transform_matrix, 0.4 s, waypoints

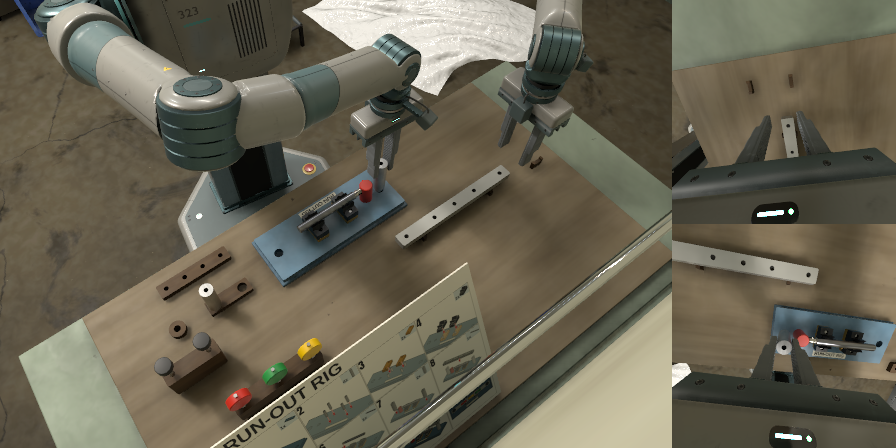R 420 176 102, 3 -7 -100, 15 -99 7, 26. L 505 440 91, 0 0 -100, 99 15 0, 48. Base. Camera 959 -162 977, -46 20 -87, 45 89 -4
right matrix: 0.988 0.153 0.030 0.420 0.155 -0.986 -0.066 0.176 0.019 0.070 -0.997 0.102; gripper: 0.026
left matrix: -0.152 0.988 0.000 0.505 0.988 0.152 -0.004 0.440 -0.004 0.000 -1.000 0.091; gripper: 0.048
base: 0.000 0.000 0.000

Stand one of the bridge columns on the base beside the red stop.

right matrix: 0.988 0.153 0.018 0.419 0.154 -0.986 -0.058 0.181 0.009 0.060 -0.998 0.100; gripper: 0.016
